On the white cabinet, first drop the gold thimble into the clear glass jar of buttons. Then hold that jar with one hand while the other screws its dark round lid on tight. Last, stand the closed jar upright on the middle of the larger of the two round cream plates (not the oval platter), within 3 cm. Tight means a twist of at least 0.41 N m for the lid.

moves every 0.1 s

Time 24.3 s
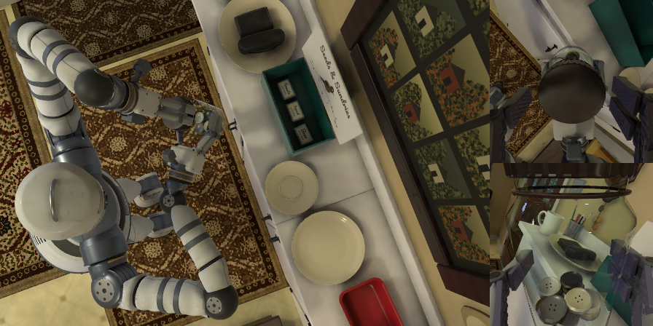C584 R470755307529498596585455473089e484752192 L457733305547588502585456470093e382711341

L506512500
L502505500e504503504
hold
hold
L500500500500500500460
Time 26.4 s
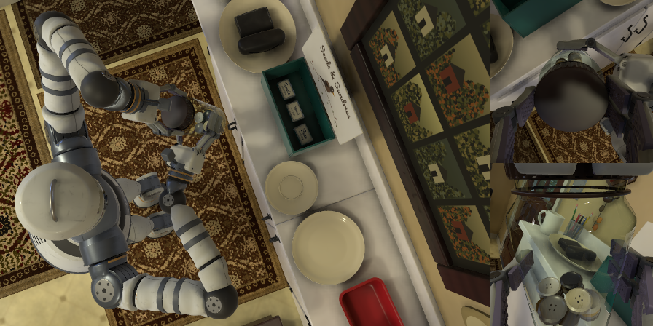C584 R470755307529498596585454474089e484751192 L458735304547588501473516405079e392718347

L499500501529553502500
L499500501529553502500
L499500502529552502500e506503502
L499500502529553502500e500500500
L499500502529553502500e499499499
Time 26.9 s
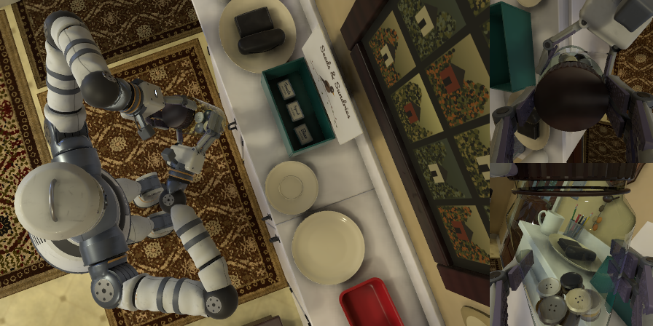C584 R470755308529498596585454474089e484751192 L458735304547588501414547480079e396720349

L499500502529553502500e498499499
L499499501529553502500
L499499501529553502500e499498499
L500499501529553502500
L500499501529551502500e499499499
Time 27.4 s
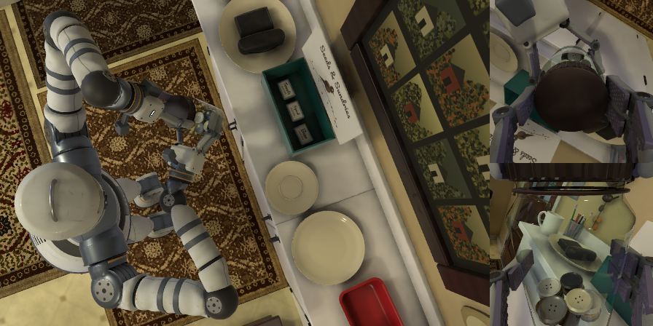C584 R470755307529498596586456473089e484751192 L458735304547588501441530575079e396721349

L500499501526547501500e499498498
L499499501523540501500
L499499501518532501500
L500499501514525501500e501499499
L500499501511518501500e496496497
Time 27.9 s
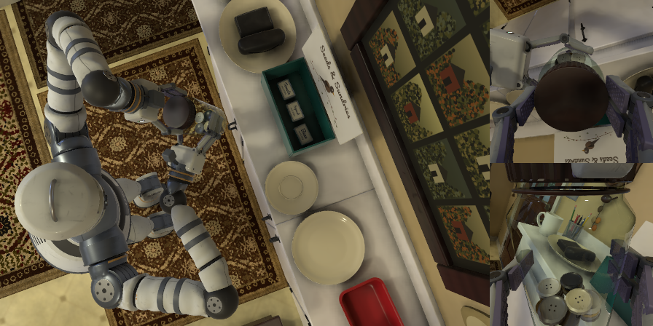C584 R470755307530497596585456472089e484752192 L458735305547588501501498600079e397721349

L499499500509513500500
L499499500507510500500
L500498501506508500500
L500499501504506500500
hold
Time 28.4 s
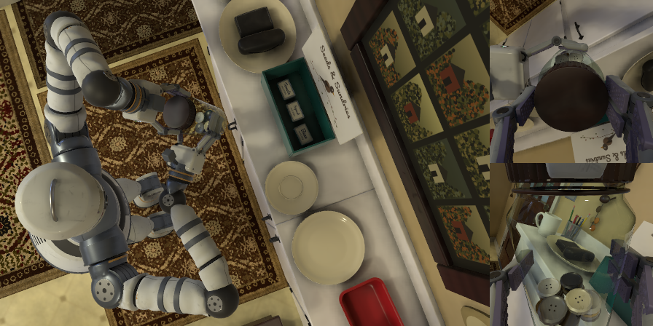C584 R470755307530497595585456471089e484752193 L458735305547588501517490598079e396721349

hold
hold
L499499500502501500521
hold
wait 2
L500499500
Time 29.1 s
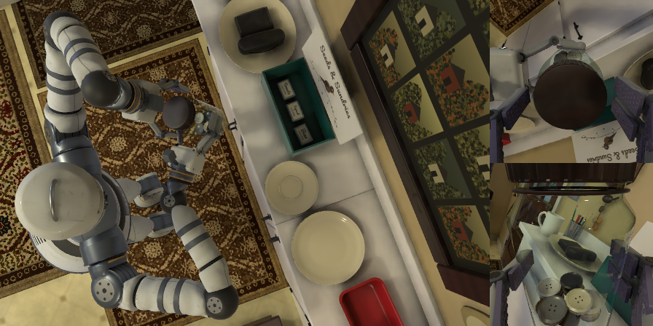C584 R470755307528498596585455474089e484752192 L458735305547588502518488598100e396720349

hold
L499497500
L496493500
L492486499
L487478499
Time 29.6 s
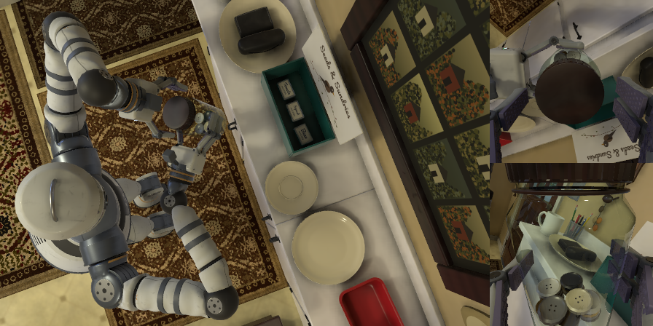C584 R470755307528498596585455474089e484752192 L457732305547588502518488598100e395719348

R502499498 L485476502e489490493
R504499496500501501500 L484482506e483492496
R510500491500503502500 L485490511e481497502
R516500485500505503500 L485498516
R524499477500507504500 L485501518
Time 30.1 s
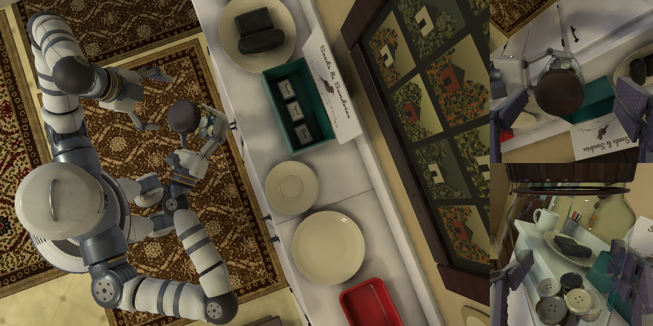C584 R474756304532498595586457471089e484753188 L449725309547588502518488598100e388717347

R532499470500509505500 L486503518
R538499465500510506500 L486502517
R542499461500510506500 L487503517
R544499460501511507500 L489502514
R545499459501511507500 L492502510
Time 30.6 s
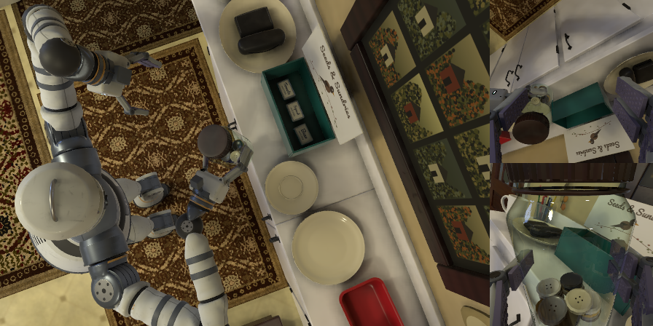C584 R492756286546502589584466457089e479755169 L443726317547588502518488598100e383722353

R544500458501511507500
R544499458502511506500
R544499458502512506500 L500500500
R544499459502512506500
R544500459502512507500
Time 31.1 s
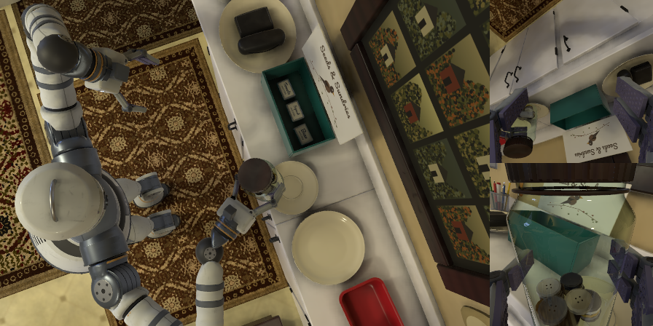C584 R514756265562505578577477441089e470758153 L442726319547588502518488598100e382722354

R544499458502511506500
R544500458503511506500
R544499458503512506500
R544499459503512506500
R543499459503512506500
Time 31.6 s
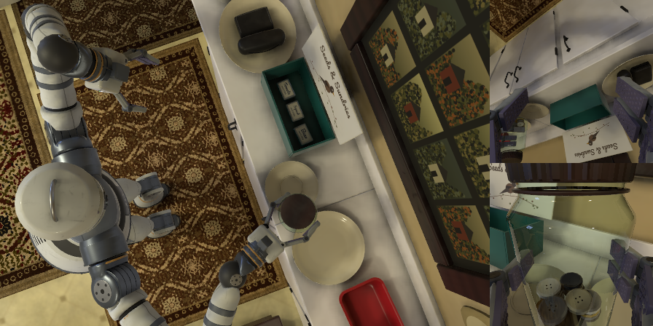C584 R536756244575510566566488426089e464759146 L442726319547588502518488598100e382722354

R541500460503511505500
R539500462504511505500
R534502467504510504500
R527504473503509504500
R519507481502507503500
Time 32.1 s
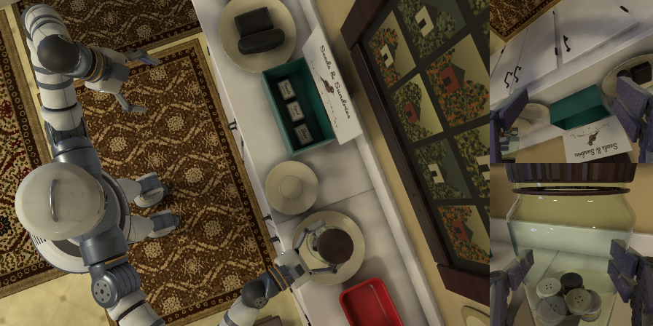C584 R554757226584513553553499415089e463760144 L442726319547588502518488598100e382722354

R511508489501505502500
R505507495
R502504498
hold
hold
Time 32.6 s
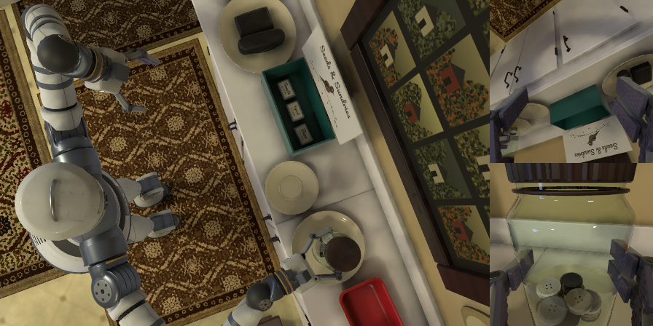C584 R558760222586514549550500413089e463761144 L442726319547588502518488598100e382722354

hold
hold
hold
R499499501
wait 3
R500502500
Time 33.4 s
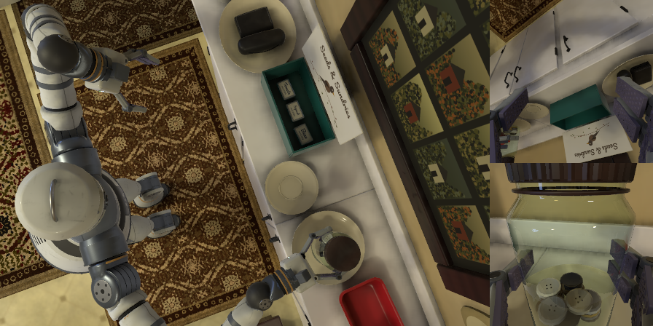C584 R558760223586514549550500413089e463761144 L442726319547588502518488598100e382722354

R500505500
R499510499
R499513499
R500512499
R500509500500500500521
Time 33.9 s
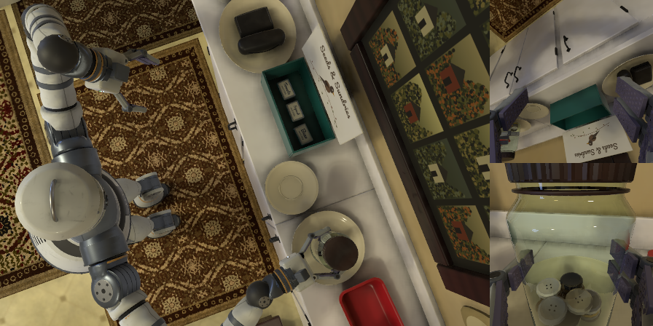C584 R558766222586513549550500413089e463763144 L442726319547588502518488598100e382722354

hold
hold
hold
hold
hold
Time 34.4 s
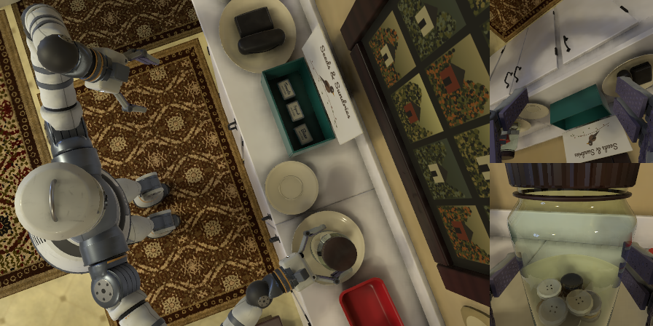C584 R558766222586513549550500413110e463763144 L442726319547588502518488598100e382722354

R499500500
R494499497
R488496493
R478493487
R469490482
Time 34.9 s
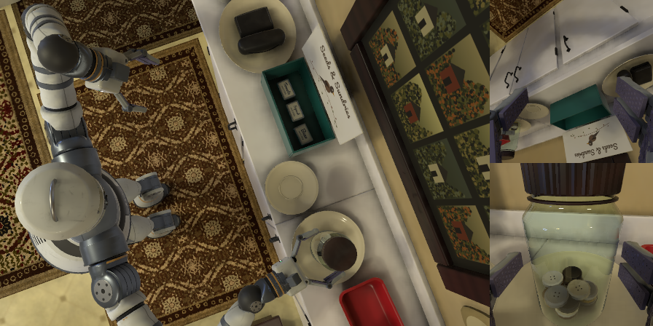C584 R551764219586513549549500413110e459764140 L442726319547588502518488598100e382722354

R463488478
R462488478
R467490481
R473492484
R483494490
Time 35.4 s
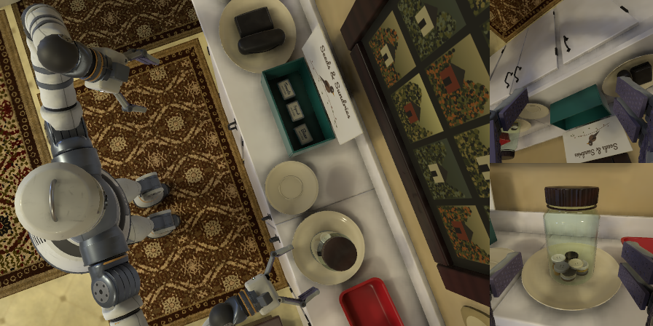C584 R535759209586513549549500413110e445770131 L442726319547588502518488598100e382722354

R493497496
hold
hold
hold
hold
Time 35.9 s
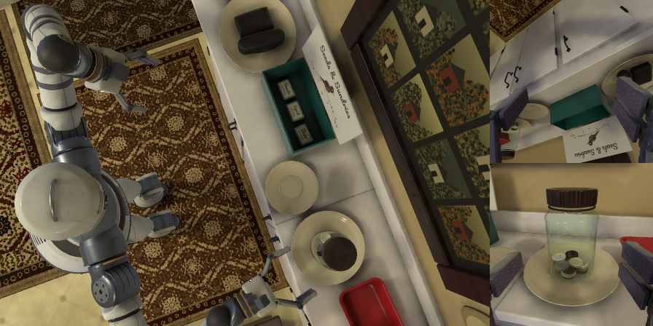C584 R534759209586513549549500413110e444771130 L442726319547588502518488598100e382722354

hold
hold
hold
hold
hold
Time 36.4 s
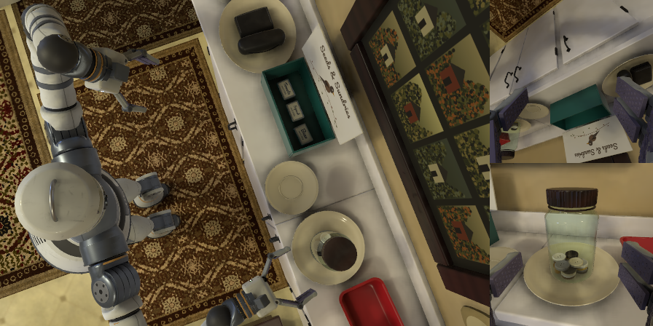C584 R534759209586513549550500413110e444771130 L442726319547588502518488598100e382722354

done
